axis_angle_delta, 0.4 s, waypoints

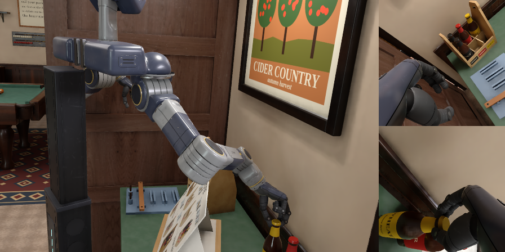R 398 -476 219, -15 -37 -92, 91 -41 2, 16, tips 16 32 123, 23 61 124, 8 65 125, -10 41 57, -22 42 51. L 304 361 443, 0 -1 -100, -87 50 0, 31, tips 15 -24 125, 24 -70 125, 7 -70 125, -10 -40 66, -22 -39 59. Base. Camera -406 -1053 788, 58 77 -27, 81 -59 6

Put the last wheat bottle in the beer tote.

right position: 0.1 0.0 0.5; rotation: -0.87 -0.49 0.02 0.2; gripper: 0.0; thumb: 0.4 3.7 -1.9; index: -0.3 -1.9 -0.7; middle: -0.2 -2.3 -1.2; ring: 0.0 0.2 -0.1; little: 0.0 0.0 0.0
left position: 0.0 0.0 0.0; gripper: 3.1; thumb: 0.0 0.0 0.0; middle: 0.0 0.1 0.0; ring: 0.0 0.0 0.0; little: 0.0 0.0 0.0
base: 0.0 0.0 0.0
